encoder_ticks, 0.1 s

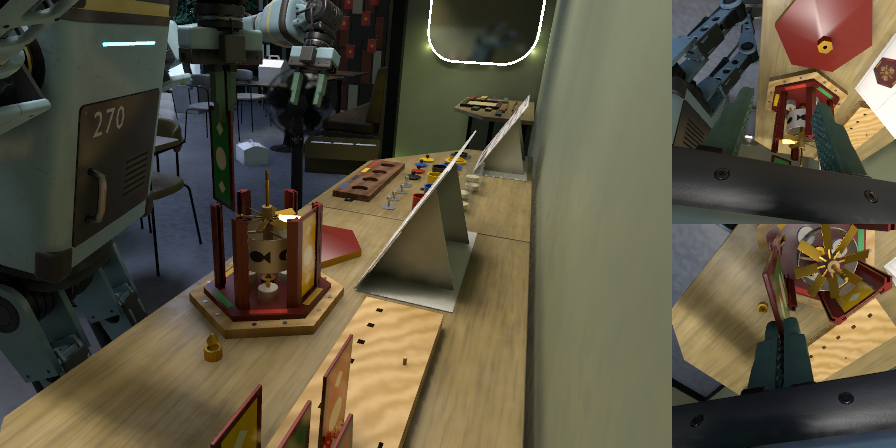R joints 129 29 -90 124 116 -88 -39, 298 -79 348, 0 -1 -100, 72 69 -1, 3. L joints 128 78 -103 110 -57 92 -74, 357 353 320, -13 -40 -91, 95 -32 1, 50. Torso joints 497. Base. Camera 533 -796 468, -7 93 -37, 99 10 4
3517,2374,1021,3459,3373,1045,1605,3,3503,2938,874,3301,1399,3100,1201,50,497,0,0,2048

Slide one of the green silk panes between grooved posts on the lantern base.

3515,2380,1020,3458,3370,1042,1599,0,3504,2938,874,3302,1399,3100,1201,50,497,0,0,2048
